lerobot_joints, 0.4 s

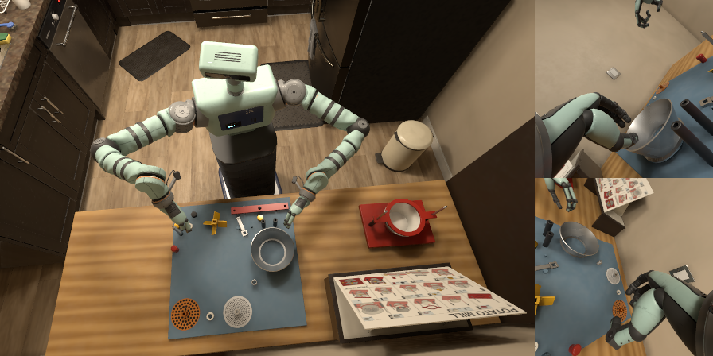R joints 87 88 -49 108 118 -92 45, 508 -294 286, 3 -14 -99, 91 42 -3, 28, tips 13 12 90, 13 67 92, 5 36 62. L joints 65 63 -59 112 46 -24 49, 560 71 135, 38 -44 -81, -56 59 -58, 19, tips 13 -24 104, 18 -56 105, 3 -57 105. Torso joints 227. Base. Camera 845 -79 1207, -41 10 -90, 26 96 -1
{"right_j1.pos": 86.7, "right_j2.pos": 87.5, "right_j3.pos": -49.4, "right_j4.pos": 108.0, "right_j5.pos": 118.5, "right_j6.pos": -92.0, "right_j7.pos": 44.7, "right_grip.pos": 34, "right_thumb_x.pos": 12.8, "right_thumb_y.pos": 11.6, "right_thumb_z.pos": 90.3, "right_index_x.pos": 13.0, "right_index_y.pos": 67.1, "right_index_z.pos": 91.6, "right_middle_x.pos": 5.4, "right_middle_y.pos": 36.4, "right_middle_z.pos": 62.1, "left_j1.pos": 65.0, "left_j2.pos": 62.6, "left_j3.pos": -59.3, "left_j4.pos": 111.6, "left_j5.pos": 45.6, "left_j6.pos": -23.8, "left_j7.pos": 49.1, "left_grip.pos": 24, "left_thumb_x.pos": 12.7, "left_thumb_y.pos": -24.1, "left_thumb_z.pos": 104.2, "left_index_x.pos": 17.5, "left_index_y.pos": -55.5, "left_index_z.pos": 105.3, "left_middle_x.pos": 3.3, "left_middle_y.pos": -56.7, "left_middle_z.pos": 105.0, "t1.pos": 227.2, "forward.pos": 0.0, "left.pos": 0.0, "turn_left.pos": 0.0}

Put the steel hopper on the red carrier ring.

{"right_j1.pos": 86.7, "right_j2.pos": 87.6, "right_j3.pos": -49.4, "right_j4.pos": 108.0, "right_j5.pos": 118.5, "right_j6.pos": -92.0, "right_j7.pos": 44.8, "right_grip.pos": 35, "right_thumb_x.pos": 12.4, "right_thumb_y.pos": 11.1, "right_thumb_z.pos": 90.5, "right_index_x.pos": 12.7, "right_index_y.pos": 67.1, "right_index_z.pos": 91.6, "right_middle_x.pos": 5.5, "right_middle_y.pos": 36.6, "right_middle_z.pos": 61.8, "left_j1.pos": 59.8, "left_j2.pos": 57.6, "left_j3.pos": -57.4, "left_j4.pos": 109.0, "left_j5.pos": 39.0, "left_j6.pos": -22.6, "left_j7.pos": 47.9, "left_grip.pos": 26, "left_thumb_x.pos": 12.7, "left_thumb_y.pos": -22.3, "left_thumb_z.pos": 104.1, "left_index_x.pos": 17.5, "left_index_y.pos": -56.4, "left_index_z.pos": 105.2, "left_middle_x.pos": 3.6, "left_middle_y.pos": -55.4, "left_middle_z.pos": 105.0, "t1.pos": 227.3, "forward.pos": 0.0, "left.pos": 0.1, "turn_left.pos": 0.0}
